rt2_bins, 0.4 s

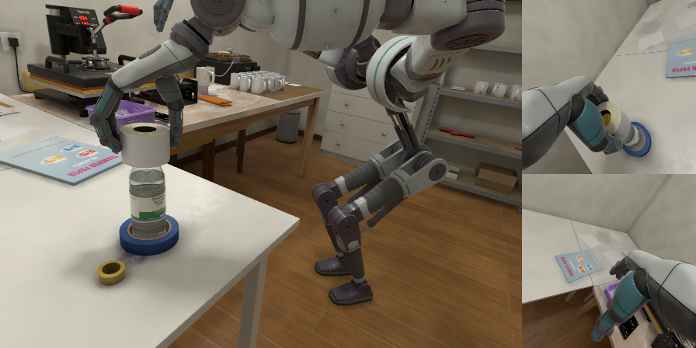R 810 66 380, 0 0 -100, 100 0 0, 119, tips 21 -14 152, 30 130 154, 6 130 155. L 875 605 211, 0 1 -100, -99 -16 0, 74, tips 22 -10 154, 30 -105 155, 6 -105 155. Camera 806 1179 410, -23 -88 -41, -97 20 10

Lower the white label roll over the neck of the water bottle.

0 128 128 128 128 128 128 0 128 128 128 128 128 128 128 128 128 128 128 128 128 128 128 74 128 141 128 129 118 128 127 120 128
